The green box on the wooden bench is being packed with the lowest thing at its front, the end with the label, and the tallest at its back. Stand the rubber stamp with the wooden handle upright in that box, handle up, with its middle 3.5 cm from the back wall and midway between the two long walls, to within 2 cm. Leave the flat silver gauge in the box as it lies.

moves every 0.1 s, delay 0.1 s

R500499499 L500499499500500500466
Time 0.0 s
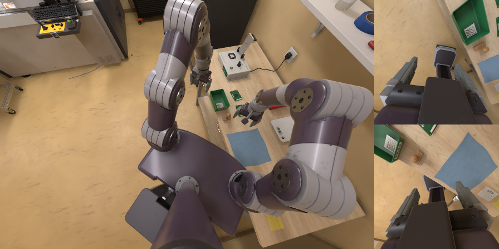C569 R582667321500600500585500447094e569554280 L519657373500600500585500447094e499547333

R502499495 L505500496500499500500
R506499489 L512503492500497500500
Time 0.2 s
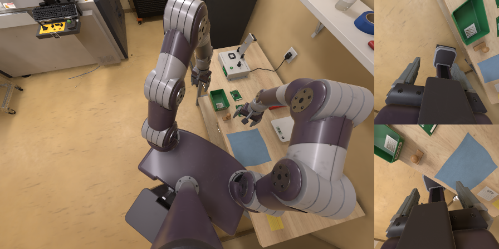C569 R582667321500600500585500447094e569554280 L520657373500600500585500447065e499547333

R513500480 L524507487500495500500
R519500471 L536511481500494500500
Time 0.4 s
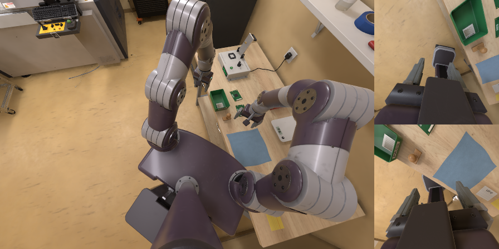C569 R584667318500600500585500447094e570553279 L523658371500600500586500449060e501547332

R523499466 L543514477500493500500
R524499465 L545515476500492500500
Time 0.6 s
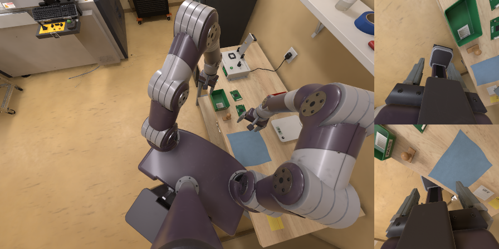C569 R588667312500600501585500447094e572552276 L531661367500600500589500454060e505549331

R523499465 L545517476500492499500
R522499466 L544519477500492499500
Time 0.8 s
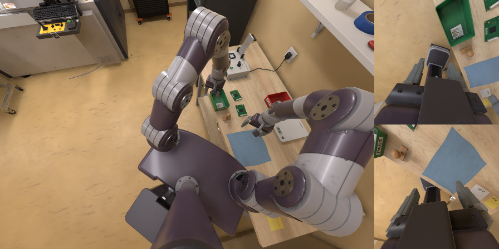C569 R593667305500600501585501447094e574551273 L540664362499600500591501459060e511552330

R518499472 L542522478500492499500
R512500481 L541524479500492499500
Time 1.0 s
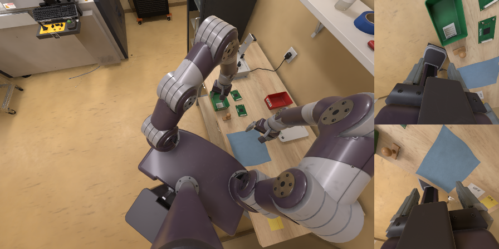C569 R597667298500600501585501447094e576550269 L550669358499600500593501465060e518555329

R506500489 L540526479500492499500
L539529480500492499500
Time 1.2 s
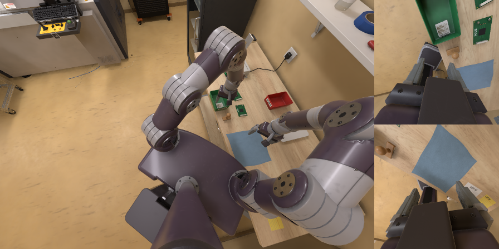C569 R599667295500600501585500447094e578549267 L558674353499600500595501470060e524560327

L534531482500492499500
L527533486501492498500
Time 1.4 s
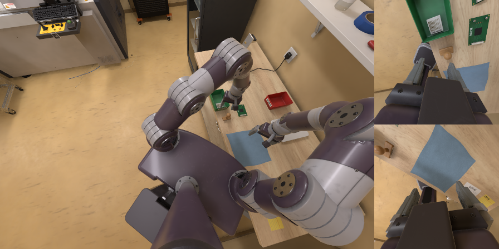C569 R600667295500600500585500447094e578549266 L566681349499600500597501476060e531567326

L519528490501493498500
L510520493500494499500
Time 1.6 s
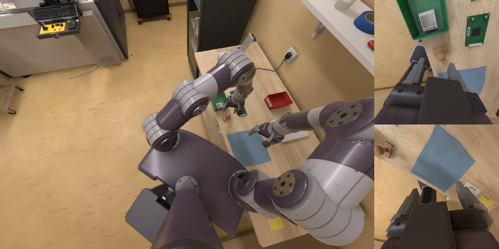C569 R600667295500600500585500447094e578549266 L572688346499600500598501482060e535573324

L504511497
L500504499500499499500
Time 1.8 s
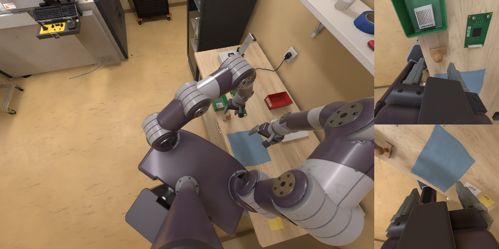C569 R600667295500600500585500447094e578549266 L574691345499600500599501485060e538578324

hold
hold
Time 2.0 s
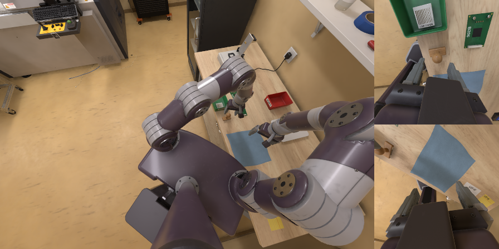C569 R600667295500600500585500447094e578549266 L574692345500600500599500486060e538579324

hold
hold
hold
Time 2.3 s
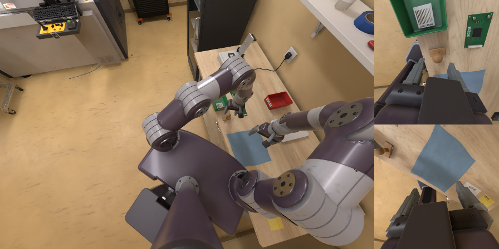C569 R600667295500600500585500447094e578549266 L574692345500600500599500486060e538579324

R498498499
L498498499
hold
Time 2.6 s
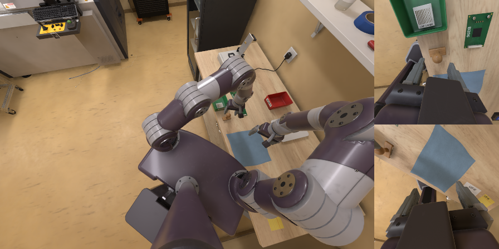C569 R600667294500600500585500447094e578549266 L574692345500600500599500486060e538579324

hold
hold
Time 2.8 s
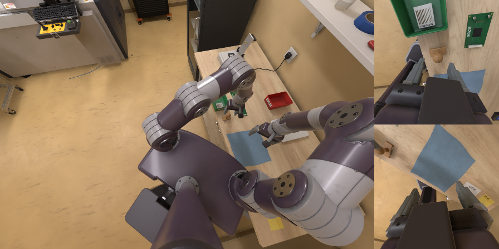C569 R600667294500600500585500447094e578549266 L574692345500600500599500486060e538578324

L501511501
L502523501
L501532500
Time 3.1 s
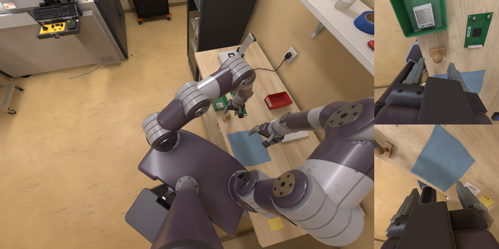C569 R600667295500600500585500447094e578549266 L574693346500600500599500486060e539580324

L500532499500499499500
L499525499
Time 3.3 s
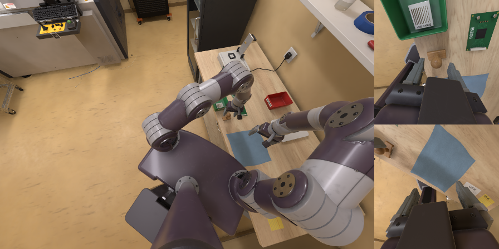C569 R600667294500600500585500447094e578549266 L575700346500600500599500486060e540586325

L499516500
L499507500
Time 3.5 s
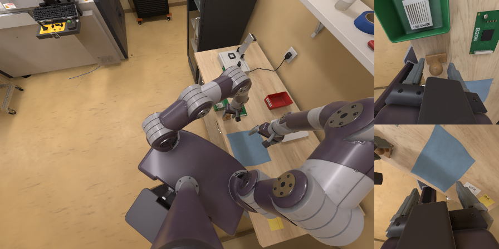C569 R600667294500600500585500447094e577549266 L575706345500600500599500487060e541591326

hold
L499499499
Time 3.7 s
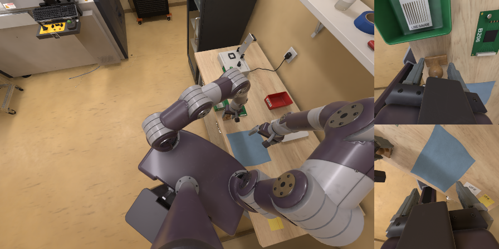C569 R600667294500600500585500447094e578549266 L575708346500600500599500487060e541593326

L499499499500500500460
L499499499500500500460
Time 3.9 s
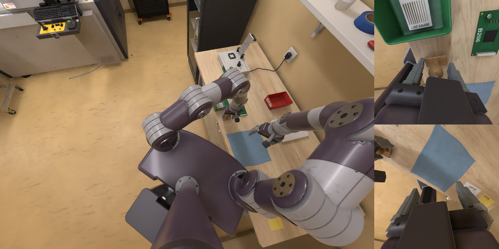C569 R600667294500600500585500447094e578549266 L575708346500600500599500487060e541593326

L499499500500500500460
L499499500500500500490
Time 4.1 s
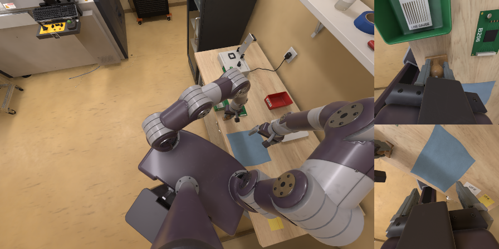C569 R600667294500600500585500447094e578549266 L575708345500600500599500487030e541593326

L499499500500500500490
L499499499500500500490
hold
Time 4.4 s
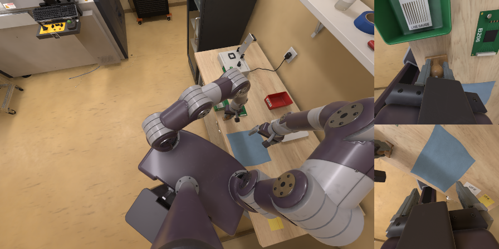C569 R600667294500600500585500447094e578549266 L575708345500600500599500487030e541593326

hold
L498499500
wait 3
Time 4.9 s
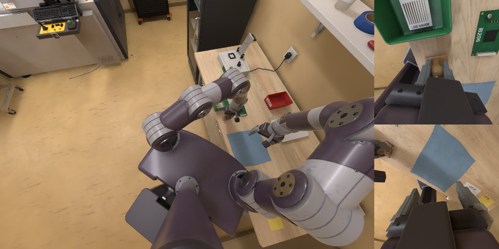C569 R600667294500600500585500447094e578549266 L575708346500600500599500487030e541593326

L499492500
L499482500
L498468503
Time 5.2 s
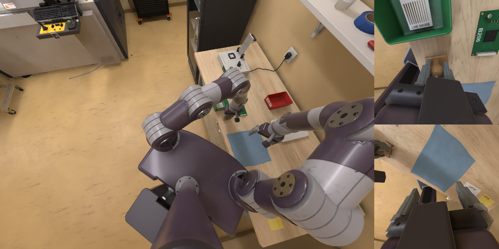C569 R600667294500600500585500447094e578549266 L575707346500600500599500487030e541592326

L496459509
L492459522
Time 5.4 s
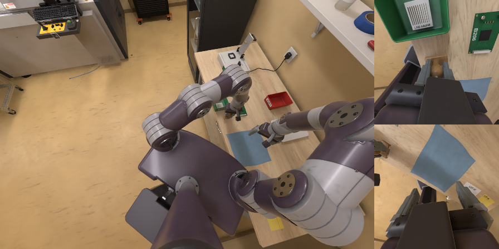C569 R600667294500600500585500447094e577549266 L574701346500600500599500486030e540587326

L487467535
L484480545
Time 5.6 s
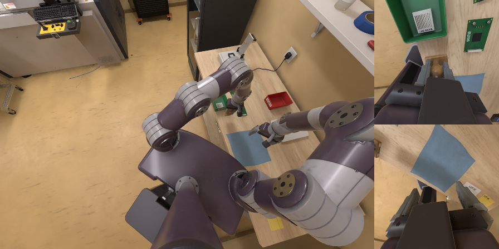C569 R600667295500600500585500447094e578549266 L573692350501600500599499486030e537580327

L482492550
L482499552
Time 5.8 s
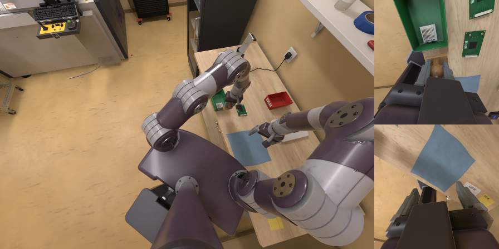C569 R600667295500600500585500447094e578549266 L570687360500600499599500486030e534579332

L482501551
L483502549
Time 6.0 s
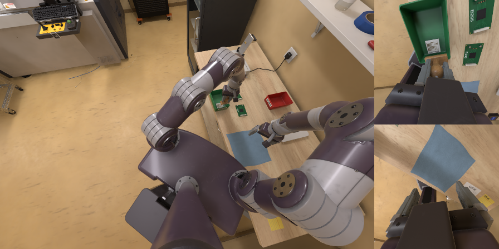C569 R600667294500600500585500447094e578549266 L567687370500600499599500486030e530582337

L483503546
L487503535
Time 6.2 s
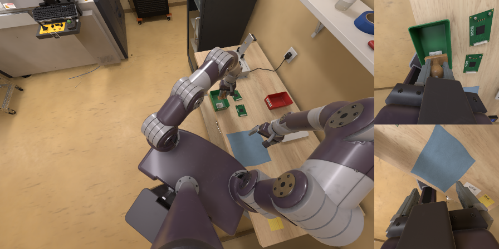C569 R600667294500600500585500447094e578549266 L564688381500600499599500486030e527586342

L492502523
L496501510
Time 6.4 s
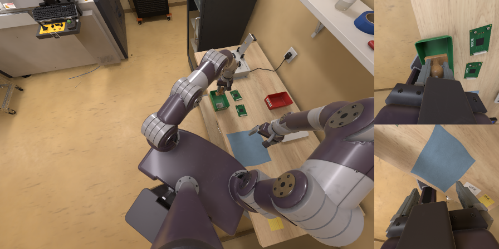C569 R600667294500600500585500447094e578549266 L561689389500600499599500486030e525591346

hold
L499499499
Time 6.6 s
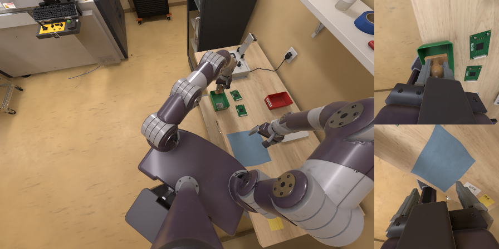C569 R600667294500600500585500447094e578549266 L560689392500600499599500487030e524593347

hold
L499501499
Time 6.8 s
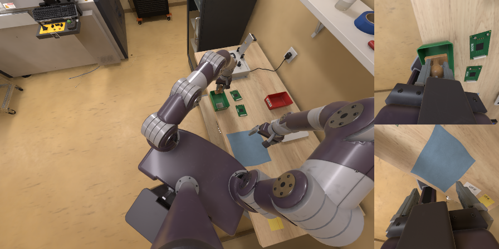C569 R600667294500600500585500447094e578549266 L560689392500600500599500487030e524593347

L499508497
L499517496
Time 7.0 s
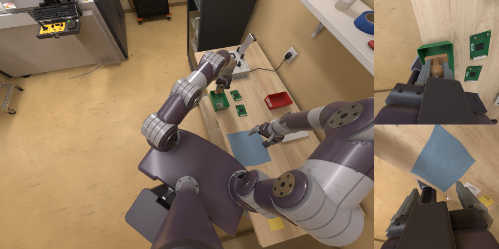C569 R600667294500600500585500447094e578549266 L560689392500600500599500487030e524593347

L500525496
L500530498501501499500
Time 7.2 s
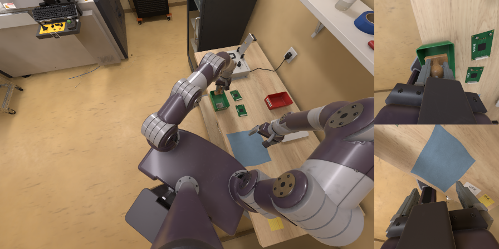C569 R600667294500600500585500447094e578549266 L560693391500600500599500487030e524595347

L499528499
L499523499
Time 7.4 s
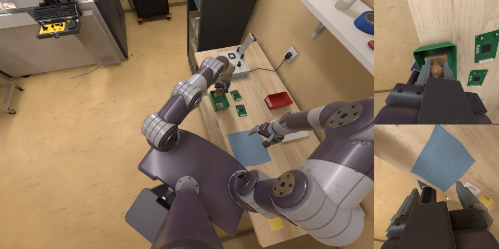C569 R600667294500600500585500447094e578549266 L560699391500600500599500486030e525601348

L499515499
L499509499
